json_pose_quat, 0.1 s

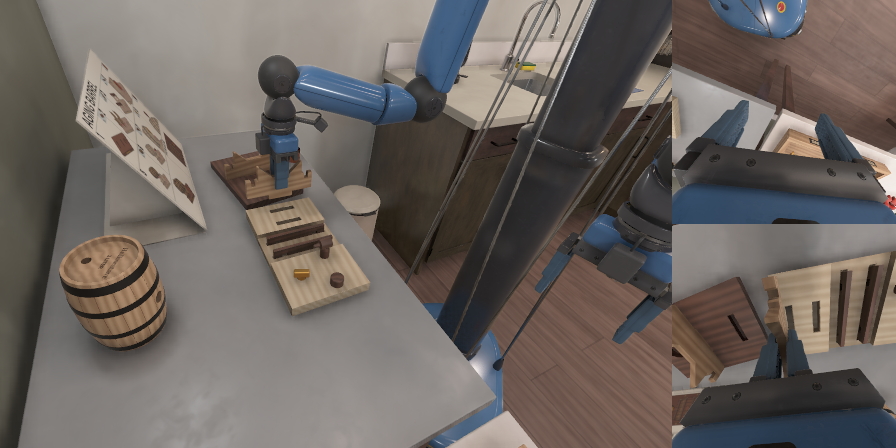R 414 -353 95, 1 -1 -100, 21 98 -1, 14. L 284 223 158, 12 0 -99, -3 100 0, 94. Base. Camera 763 213 515, -54 -56 -63, -77 63 9
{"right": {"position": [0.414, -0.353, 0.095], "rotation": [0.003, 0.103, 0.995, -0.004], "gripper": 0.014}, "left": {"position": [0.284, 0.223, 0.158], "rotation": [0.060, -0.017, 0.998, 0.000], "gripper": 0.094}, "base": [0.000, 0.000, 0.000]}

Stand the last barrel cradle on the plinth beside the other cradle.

{"right": {"position": [0.408, -0.385, 0.120], "rotation": [0.005, 0.081, 0.997, -0.010], "gripper": 0.000}}
